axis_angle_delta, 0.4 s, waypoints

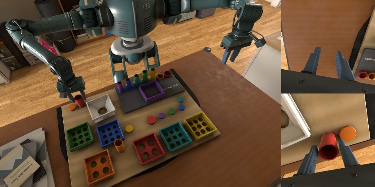R 370 -349 71, 0 0 -100, 8 -100 0, 45. L 424 369 196, 1 1 -100, 10 -100 -1, 33. Base. Camera 913 -119 683, -63 9 -77, 21 98 -5

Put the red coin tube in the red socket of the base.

right position: 0.0 0.0 0.2; rotation: -0.07 0.24 0.97 0.6; gripper: 0.0
left position: 0.0 0.0 -0.1
base: 0.1 0.0 0.0
